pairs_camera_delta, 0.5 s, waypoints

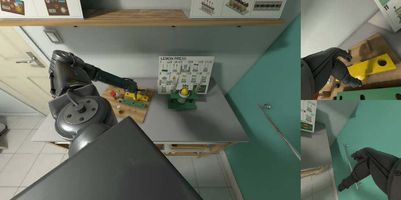R 501 104 242, 0 61 79, 74 -53 41, 81, tips 13 -10 103, 18 89 104, 3 90 105, -11 90 102, -24 88 86. L -112 -46 792, 0 62 79, 7 78 -62, 68, tips 12 1 104, 20 -79 106, 6 -80 105, -8 -34 56, -18 -32 50. Base. Head 48 52. Camera 661, 0 -61 -79

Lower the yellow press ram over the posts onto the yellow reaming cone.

R: position x=+0 y=+0 z=+0 | L: position x=+1 y=+15 z=+18 rotation rx=+0.4 ry=+0.0 rz=+0.0 grip=-1 thumb thumb_x=+0 thumb_y=+0 thumb_z=+0 index index_x=+0 index_y=+0 index_z=+0 middle middle_x=+0 middle_y=+0 middle_z=+0 ring ring_x=+0 ring_y=+0 ring_z=+0 little little_x=+0 little_y=+0 little_z=+0 | base forward=+0 left=+0 turn_left=+0.0
